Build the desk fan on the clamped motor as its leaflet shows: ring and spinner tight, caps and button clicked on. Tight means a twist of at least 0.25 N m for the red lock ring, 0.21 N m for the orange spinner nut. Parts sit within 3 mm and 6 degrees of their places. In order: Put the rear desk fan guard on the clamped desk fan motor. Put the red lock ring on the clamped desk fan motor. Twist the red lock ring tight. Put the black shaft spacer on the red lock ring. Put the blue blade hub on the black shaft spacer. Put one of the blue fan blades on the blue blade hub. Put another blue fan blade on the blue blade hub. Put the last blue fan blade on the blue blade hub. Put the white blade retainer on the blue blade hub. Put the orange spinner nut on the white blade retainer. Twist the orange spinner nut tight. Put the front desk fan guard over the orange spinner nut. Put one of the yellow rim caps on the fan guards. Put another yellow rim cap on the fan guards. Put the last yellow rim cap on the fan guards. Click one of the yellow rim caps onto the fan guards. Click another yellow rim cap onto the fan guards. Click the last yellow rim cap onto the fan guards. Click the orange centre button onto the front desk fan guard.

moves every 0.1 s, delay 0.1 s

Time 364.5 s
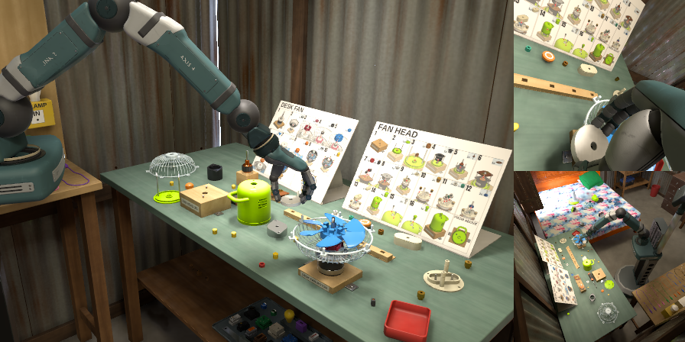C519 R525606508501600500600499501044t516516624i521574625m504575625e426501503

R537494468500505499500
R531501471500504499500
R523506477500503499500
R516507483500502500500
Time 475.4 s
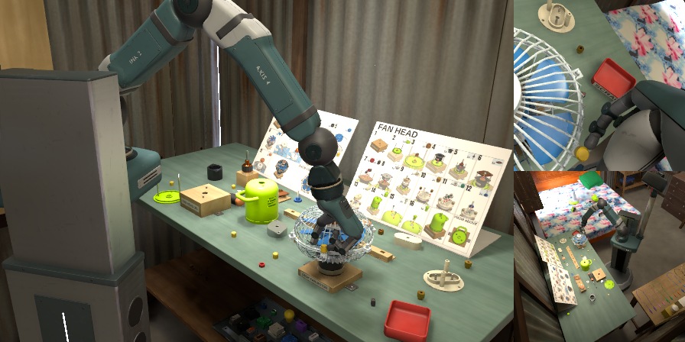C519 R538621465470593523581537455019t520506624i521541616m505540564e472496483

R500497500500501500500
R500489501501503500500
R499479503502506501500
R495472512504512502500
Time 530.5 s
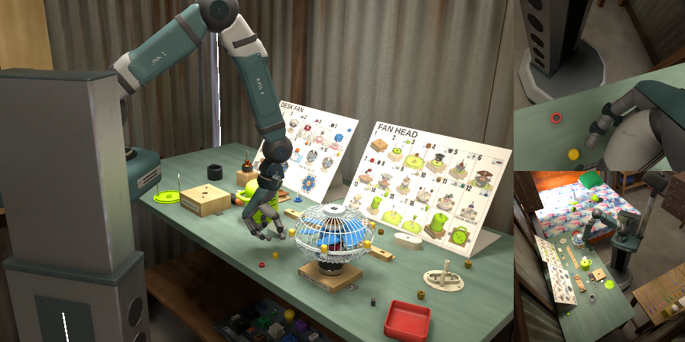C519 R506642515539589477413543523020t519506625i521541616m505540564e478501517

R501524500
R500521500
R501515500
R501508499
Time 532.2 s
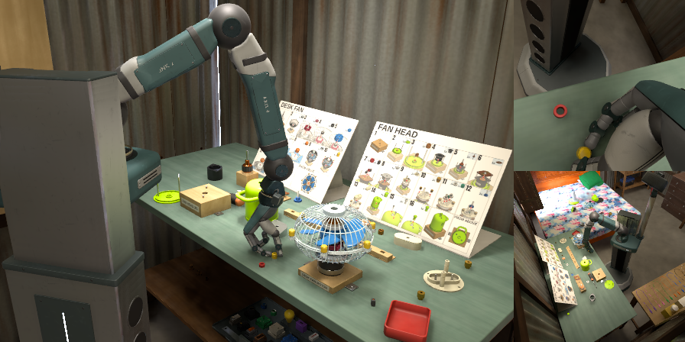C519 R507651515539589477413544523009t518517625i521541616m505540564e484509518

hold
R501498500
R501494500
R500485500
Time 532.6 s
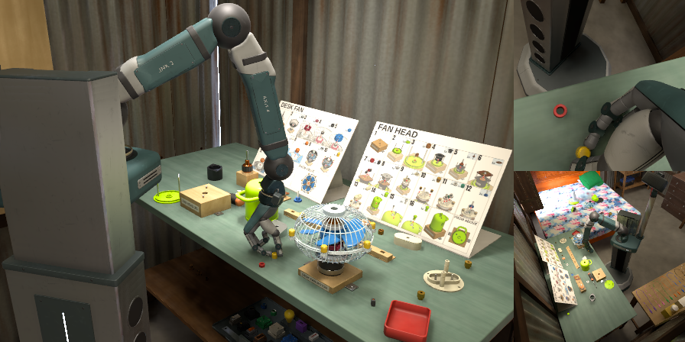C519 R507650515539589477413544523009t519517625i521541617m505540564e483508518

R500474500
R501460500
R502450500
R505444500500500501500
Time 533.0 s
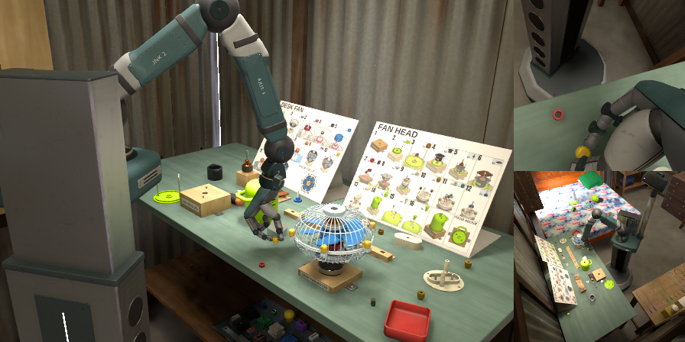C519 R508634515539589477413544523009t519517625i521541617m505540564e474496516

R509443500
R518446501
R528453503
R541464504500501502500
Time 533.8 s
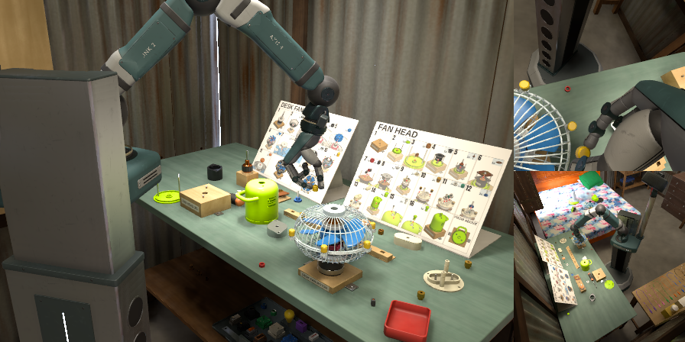C519 R537605516536590477412541524009t519517625i521541617m505540564e473495514

R534522503
R520523502
R509521501
R503514501
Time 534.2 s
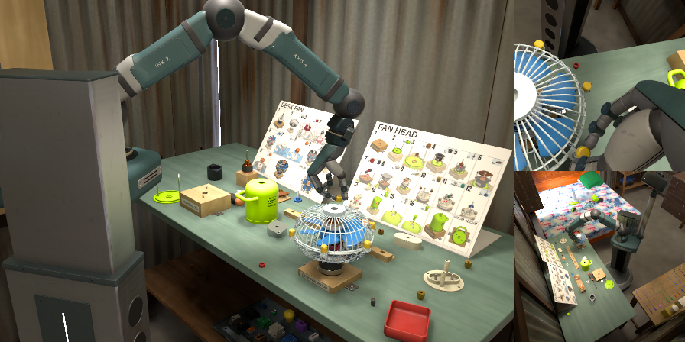C519 R547614517536590477412541525009t519517625i521541617m505540564e482506514

R501508500500500500500
hold
hold
hold
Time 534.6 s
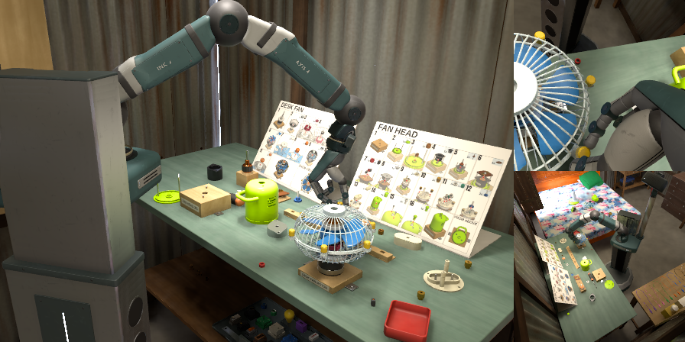C519 R548616517536591477412541525009t519517625i521541617m505540564e483507515

R500503501
R501506502
R501507501
R500506500
R499504500
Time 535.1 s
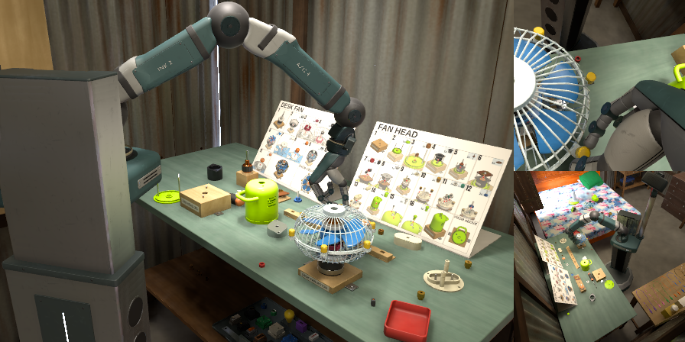C519 R548618517536590477412541525009t519517625i521541617m505540564e484509515

R500502500
R500502500
hold
hold
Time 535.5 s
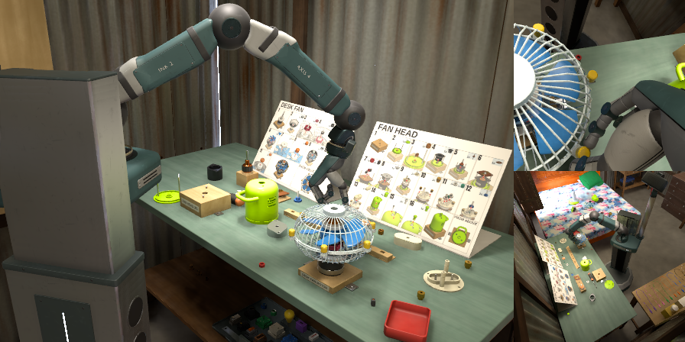C519 R548620517536590477412541525009t519517625i521541617m505540564e484509515

R499500500
R499501500
R500501500
R501501499
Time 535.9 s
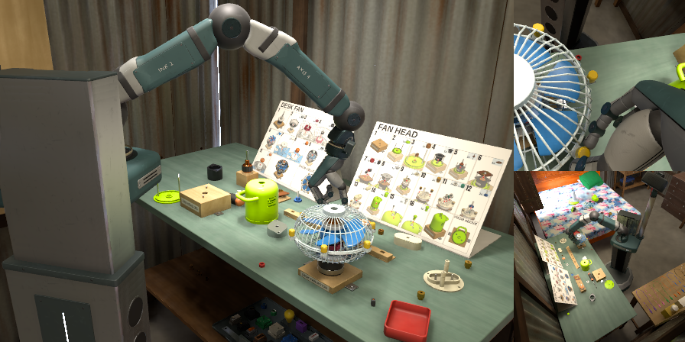C519 R548620517536590477412541525009t519517625i521542617m505540564e484509515

hold
R500501500
R500502501
R500502501
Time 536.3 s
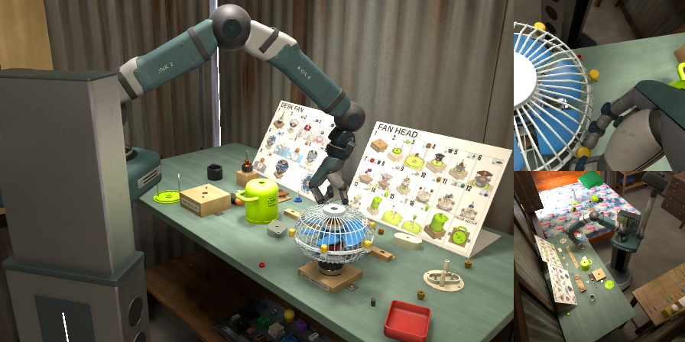C519 R548620517536590477412541525009t519517625i521542617m505540564e485509515

R500502500
hold
hold
hold
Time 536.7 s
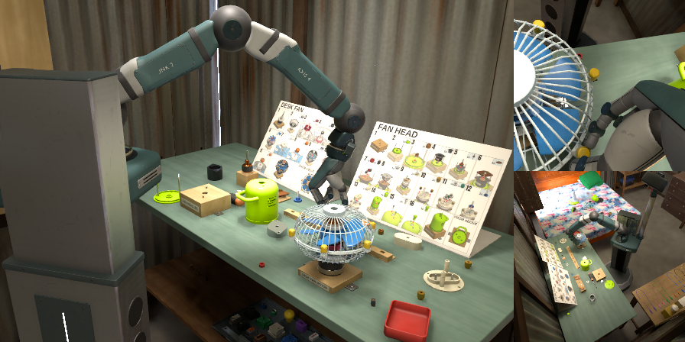C519 R548621517536590477412541525009t519517625i521542617m505540564e485510515

Rt503493500i500499500
Ri500499500
Rt503493500i500500499
Rt500494500i500501500
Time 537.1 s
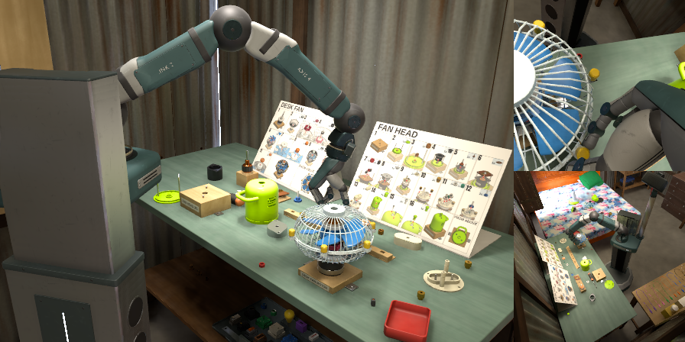C519 R548621517536590477412541525014t522511625i521541617m505540564e485510515

Rt499494499
Rt498495500
hold
hold
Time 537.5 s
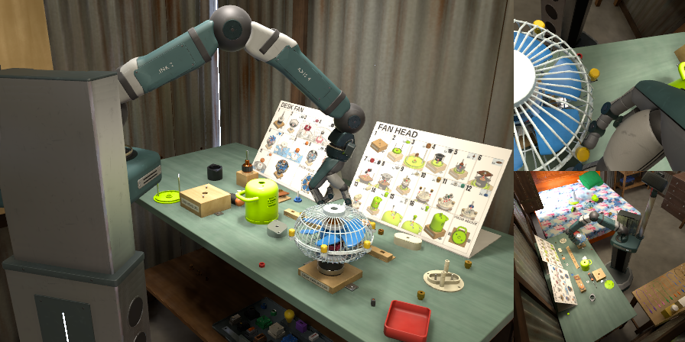C519 R548621517536590477412541525021t520505625i521542617m505540564e485510515

Rt499499500
hold
hold
Rt500502500
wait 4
R499498500
R499494501
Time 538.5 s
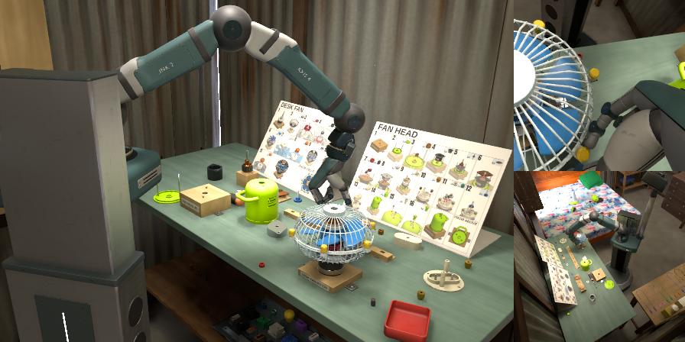C519 R548621517536590477412541525020t520506625i521542617m505540564e485510515

R499489501
R500486500
R501485499
R501489499
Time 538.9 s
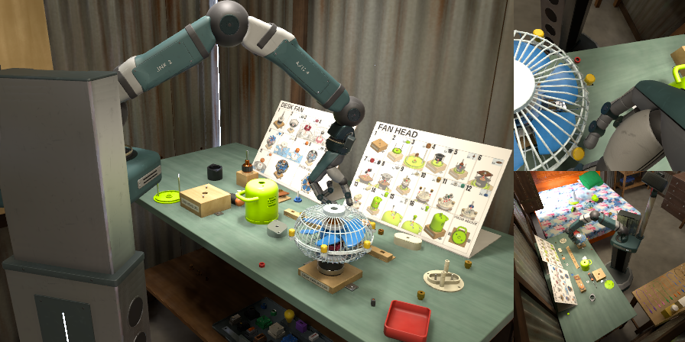C519 R548615517536590477412541525020t520506625i521542617m505540564e483507515

R501493500
hold
hold
hold
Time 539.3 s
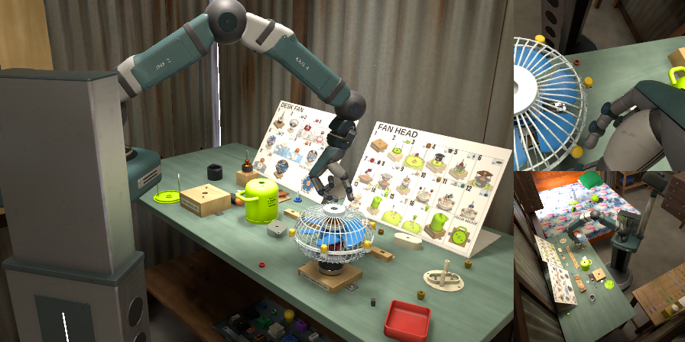C519 R548613517536590477412541525020t520506625i521542617m505540564e482506515

Rt504502500i502505503m500500501
Rt529520498i507527509m500497515
Rt549546484i510565504m499520551
Rt546568466i504587483m499576558
Rt512577453i499571472m499611522
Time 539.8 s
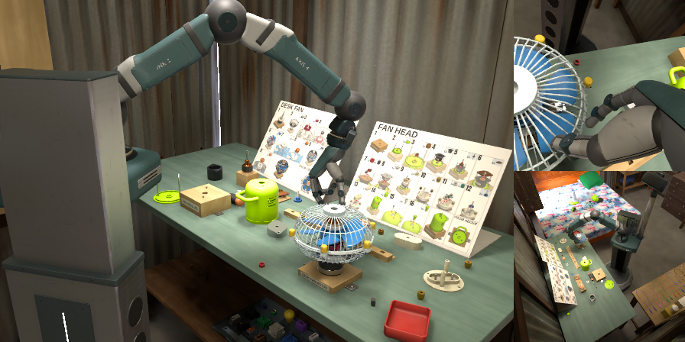C519 R549613518536590477412542524030t567536616i531604623m505559616e482506515

Rt490567458i496539475m500593487
Rt481535477i497514487
Rt493509493i497500500m500511490
Rt498494506i492477519m499480514
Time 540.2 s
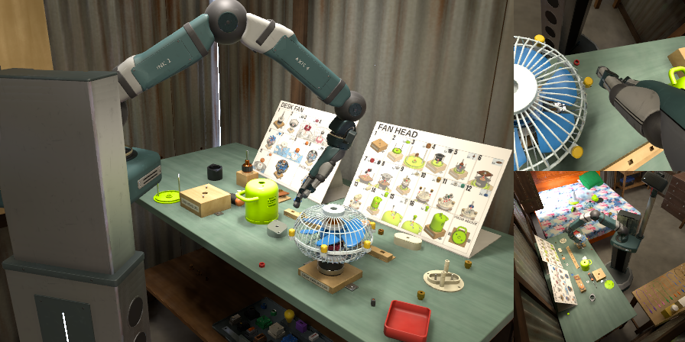C519 R548614517536591477412541525029t560602574i526642599m504651605e482506515

Rt493478514i490445530m499431519
Rt482465513i493419522m501401487
Rt469456502i498428507m503420458
Rt471463494i500457497m502462456
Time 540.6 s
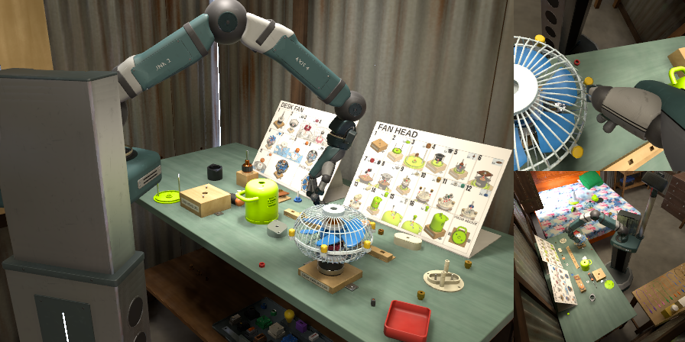C519 R548614517536590477412541525000t543570588i517564628m505552600e482506515

Rt480475495i501483496
Rt490491496m500498493
Rt496497497i500498500m500500495
R499500500500502499500t498498499i500498500
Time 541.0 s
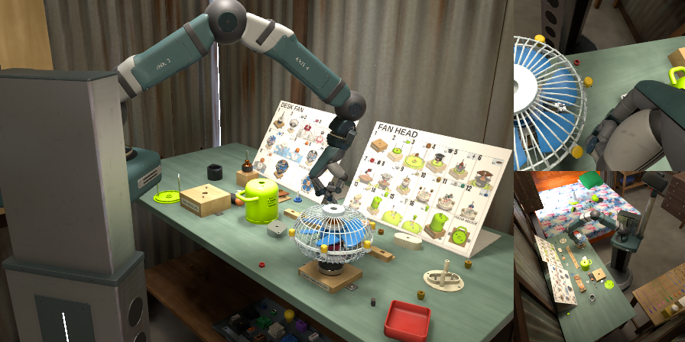C519 R548614517536590477412541525000t523546582i517548625m506544577e482506515

R499500501499505498500t498498499
R500499501498513495500t499499498i500499500
R501499502497524491500
R502499502496533488500t500500499
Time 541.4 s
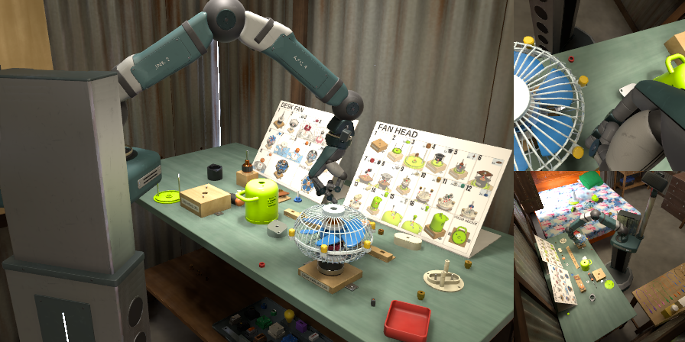C519 R548613517537587466423549541000t521544580i517548625m506544575e481504515

R502498502498539486500
R503499501500542485500
R504498500502544485500
R504498499504545486500
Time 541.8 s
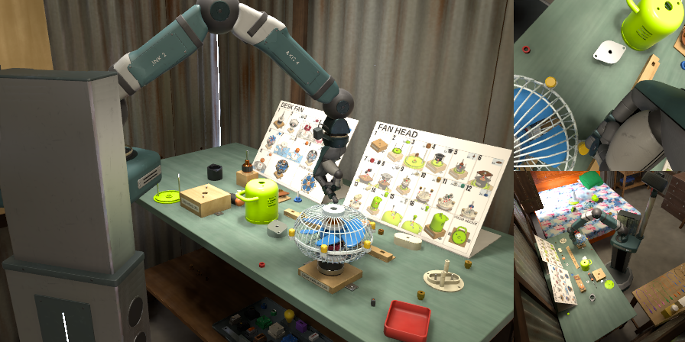C519 R549612517526579445472561574000t521544580i517547624m506544575e478500515

R504498499507545486500
R504498499509544486500
R504497498511544487500
R503498497514545487500
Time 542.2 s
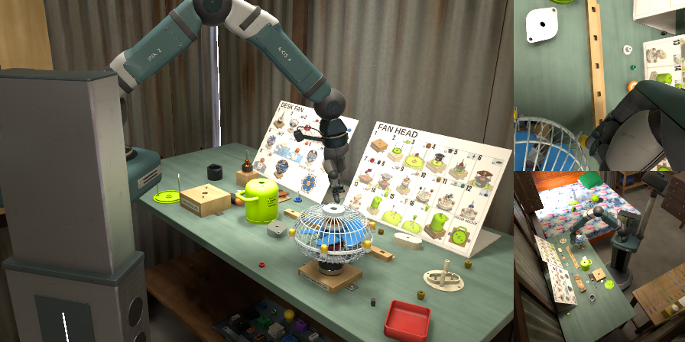C519 R550612516504584445538550578000t521544580i517547624m506544575e474495512

R503498496516544487500
R503498496518543487500
R502499496520543487500
R501500495521540488500
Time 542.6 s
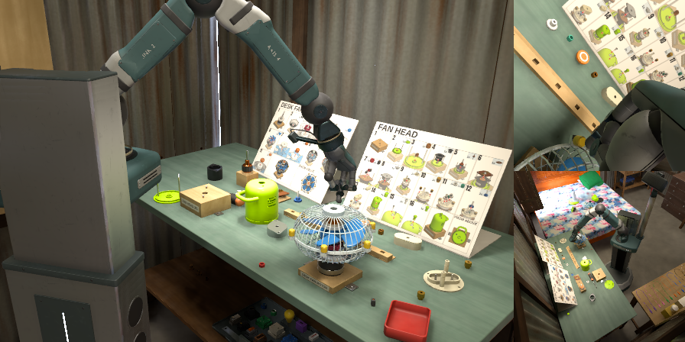C519 R551611515493596472588520544000t521544580i517547624m506544575e470491509

R500501495521535489500
R500501496517527491500
R499501497511517494500
R499501499506508497500
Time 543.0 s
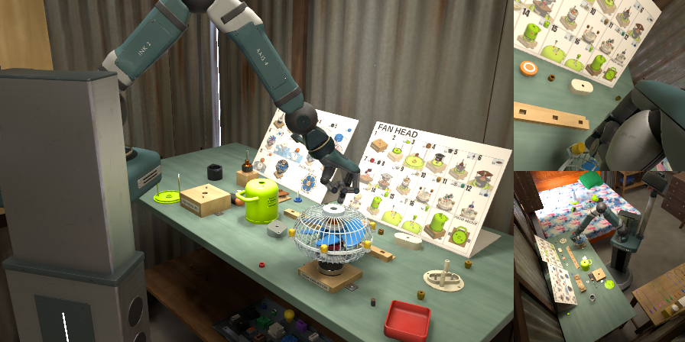C519 R551612514499600498600501507000t521544580i517547624m506544575e469490507

hold
R500500500
hold
R500500499500500500500
R500502499
R500505499
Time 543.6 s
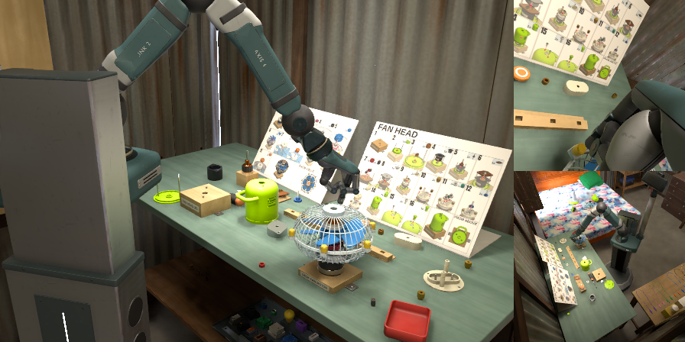C519 R551612514501600500600499505000t521544580i517547624m506544575e469490507

R500508499
R500509499
R499508499
R499506499
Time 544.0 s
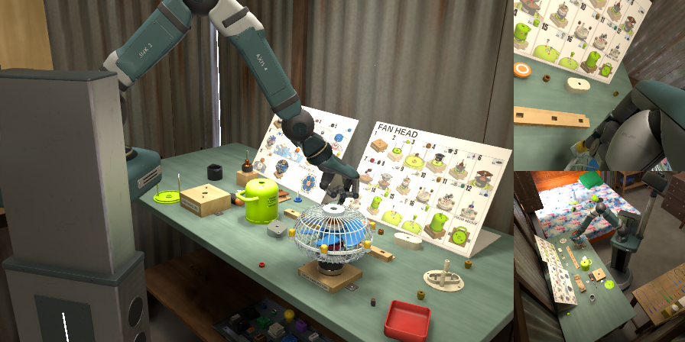C519 R551615514500600500600500505000t521544580i517547624m506544575e471492507

R498506499
R497508499500500501500
R497509499i500502501
R497511499
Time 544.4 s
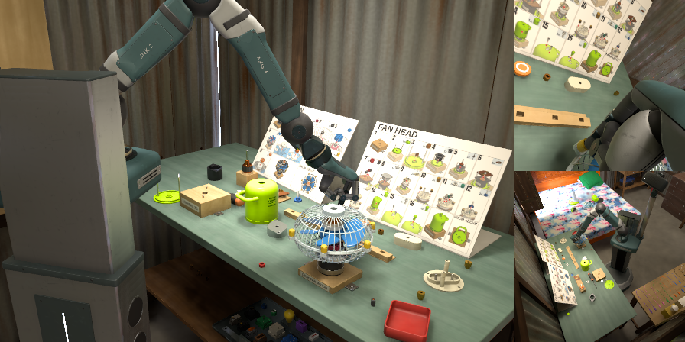C519 R551616514501600500600499504000t521544580i517546624m506544575e471492507

R496511498i499503501
R496511497
R497512497i499504501
R498512498500500502500
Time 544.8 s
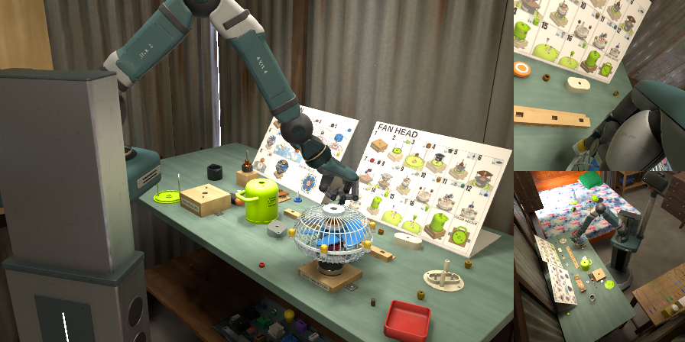C519 R551616514502600500600498504000t521544580i517546624m506544575e471492507

R498511499
R496511500
R495511500
R495511499i499504501
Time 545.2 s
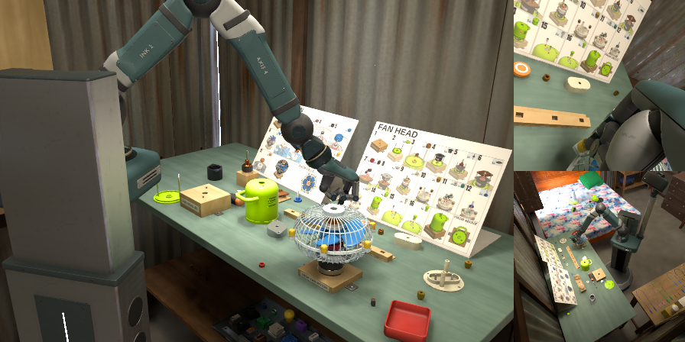C519 R551616514502600500600498504000t521544580i518546624m506544575e471492507

R495511498i499504501
R497511498
Ri499504501
hold
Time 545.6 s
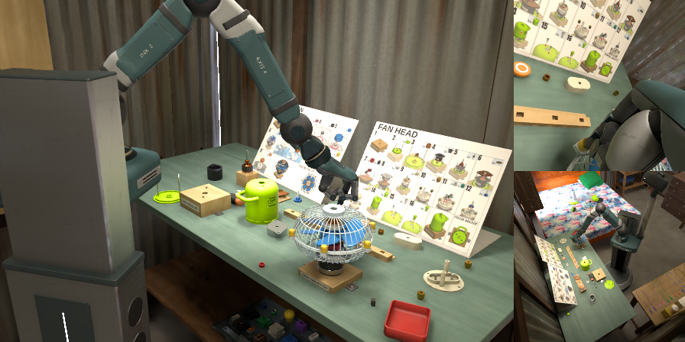C519 R551616514502600500600498504000t521544580i518546624m506544575e471492507

hold
R497510499
R498508499
R499503499
R499497499i499505502
R496486499i499505501
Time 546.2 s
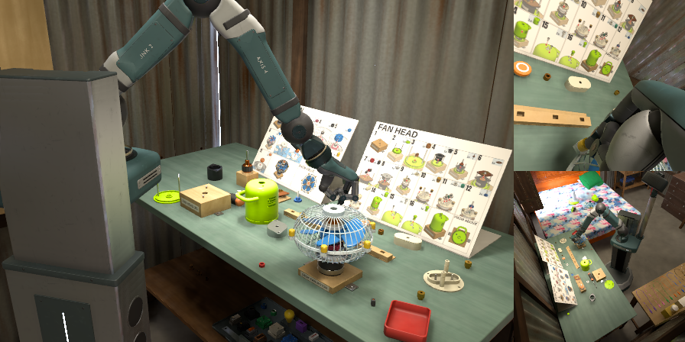C519 R551616514500600500600500504000t521544580i517547624m506544575e471492507

R490475498500500499500
R476474495500500498500i500501500
R464479493500501497500
R458492492500501497500
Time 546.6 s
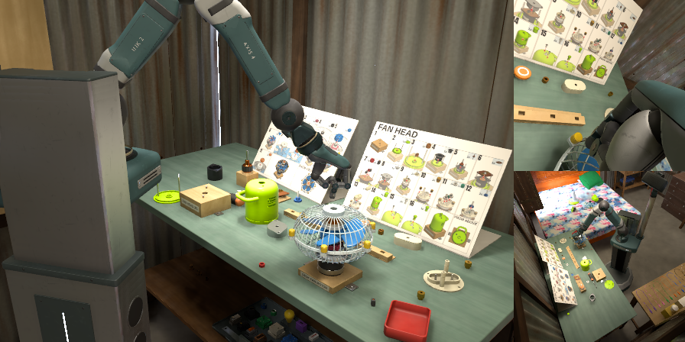C519 R542606512503600500600497504000t521544580i517546624m506544575e460483506

R459505492500501497500i500502501
R469514495500501498500i500502501
R481517497
R491513498500501500500
